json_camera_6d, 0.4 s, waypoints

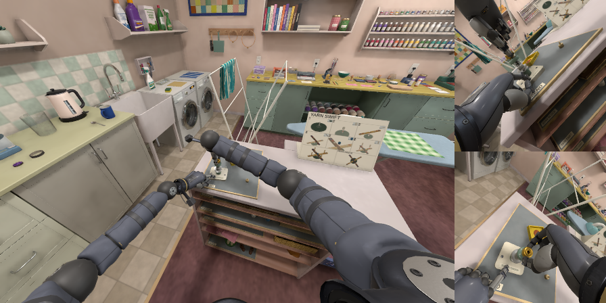R -46 43 751, -1 77 64, 30 -61 74, 10, tips 15 29 124, 16 65 125, 7 44 63, -10 42 56, -22 42 51. L -112 174 770, 25 51 83, -56 77 -31, 0, tips 33 -78 95, 28 -110 122, 6 -40 64, -9 -37 59, -22 -37 54. Base. Head -17 40. Camera 630, 0 -77 -64
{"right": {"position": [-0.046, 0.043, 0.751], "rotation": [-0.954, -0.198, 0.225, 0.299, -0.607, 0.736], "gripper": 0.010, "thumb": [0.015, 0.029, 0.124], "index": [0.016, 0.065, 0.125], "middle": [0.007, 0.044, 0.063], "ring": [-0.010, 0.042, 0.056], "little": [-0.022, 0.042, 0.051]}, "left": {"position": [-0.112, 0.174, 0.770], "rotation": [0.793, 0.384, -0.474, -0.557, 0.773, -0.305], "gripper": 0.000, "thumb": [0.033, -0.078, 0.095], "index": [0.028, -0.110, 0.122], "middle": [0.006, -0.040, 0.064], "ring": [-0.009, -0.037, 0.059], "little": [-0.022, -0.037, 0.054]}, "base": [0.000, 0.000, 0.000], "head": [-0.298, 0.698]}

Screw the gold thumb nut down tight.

{"right": {"position": [-0.047, 0.043, 0.754], "rotation": [-0.864, -0.324, 0.386, 0.504, -0.546, 0.669], "gripper": 0.013, "thumb": [0.015, 0.026, 0.124], "index": [0.015, 0.068, 0.125], "middle": [0.007, 0.043, 0.064], "ring": [-0.010, 0.041, 0.057], "little": [-0.021, 0.041, 0.051]}, "left": {"position": [-0.115, 0.188, 0.779], "rotation": [0.792, 0.391, -0.469, -0.573, 0.742, -0.348], "gripper": 0.000, "thumb": [0.033, -0.079, 0.095], "index": [0.027, -0.088, 0.126], "middle": [0.006, -0.040, 0.064], "ring": [-0.009, -0.037, 0.059], "little": [-0.022, -0.038, 0.054]}, "base": [0.000, 0.000, 0.001], "head": [-0.296, 0.698]}
